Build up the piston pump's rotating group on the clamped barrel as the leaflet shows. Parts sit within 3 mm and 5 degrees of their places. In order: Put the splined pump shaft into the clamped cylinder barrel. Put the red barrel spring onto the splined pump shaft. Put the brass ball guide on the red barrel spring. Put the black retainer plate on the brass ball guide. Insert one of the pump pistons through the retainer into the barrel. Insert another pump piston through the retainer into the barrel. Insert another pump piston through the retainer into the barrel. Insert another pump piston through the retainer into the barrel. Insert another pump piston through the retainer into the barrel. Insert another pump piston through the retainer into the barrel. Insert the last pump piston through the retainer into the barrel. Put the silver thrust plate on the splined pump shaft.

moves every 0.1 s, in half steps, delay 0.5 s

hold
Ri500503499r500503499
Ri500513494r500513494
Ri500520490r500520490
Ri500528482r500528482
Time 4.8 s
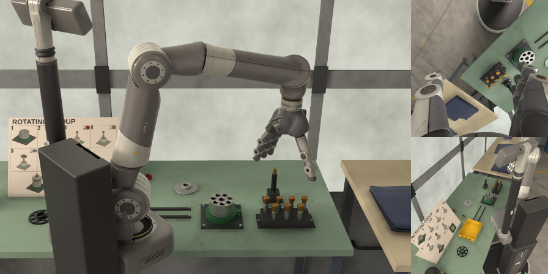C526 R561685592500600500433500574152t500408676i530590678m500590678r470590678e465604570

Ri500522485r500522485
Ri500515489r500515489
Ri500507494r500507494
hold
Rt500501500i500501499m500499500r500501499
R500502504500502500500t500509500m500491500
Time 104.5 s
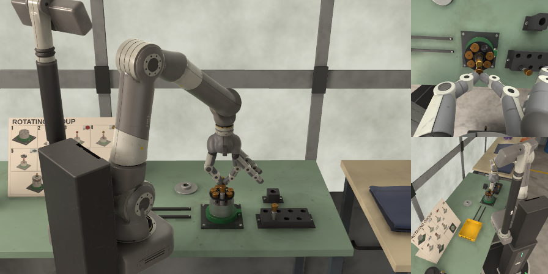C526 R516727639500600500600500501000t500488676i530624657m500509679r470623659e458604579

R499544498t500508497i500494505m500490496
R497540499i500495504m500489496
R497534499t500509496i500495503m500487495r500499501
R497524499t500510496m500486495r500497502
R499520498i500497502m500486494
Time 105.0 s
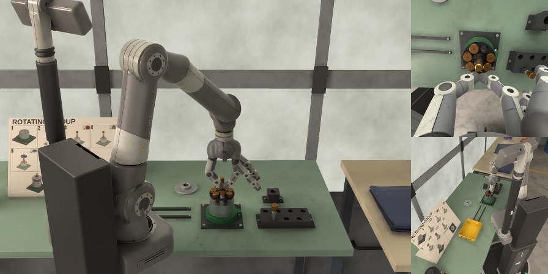C526 R517732639501600500600499501000t500489676i530616663m500507677r470614666e460604582

Rt500511495i500498502m500484494r500499500
Rt500512495i500497502m500483493r500497502
R499518498r500497502
R497508499t500505497i500503498m500492496r500501500
R499492498t500493499i500513491m500508500r500509493
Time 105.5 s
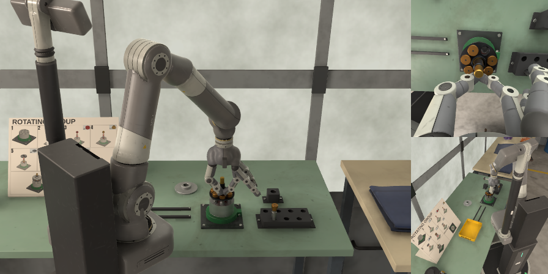C526 R517737639501600501600499501000t500489676i530609669m500507677r470613667e463605585

R506466499t500484500i500516489m500519501r500512491
R520444497t500483500i500514489m500519501r500506495
R544456494500504500500t500487501i500508493r500506495
R567484494498506501500r500505496
R587510493498506501500i500505496
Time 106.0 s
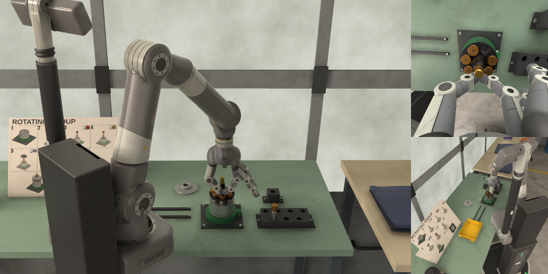C526 R517737639501600500600499501000t500489676i530606670m500506677r470611668e463605584

R600524490500506500500t500499500i500505496r500505496
R603530488500508500500
R601530489500508500500i500501499
R598528491501506497500r500502498
R586528492501506497500
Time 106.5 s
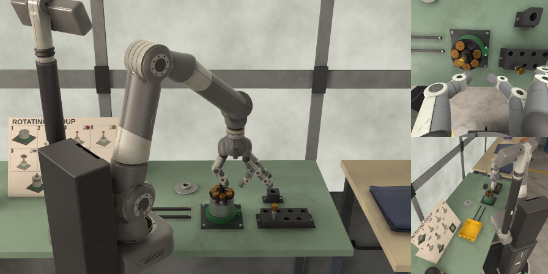C526 R525729637500600500600500499030t500472676i530620661m500526678r470620661e463605583

R560536494
R533546496501504497500
R512544500
R502532499502500499500
R499516498
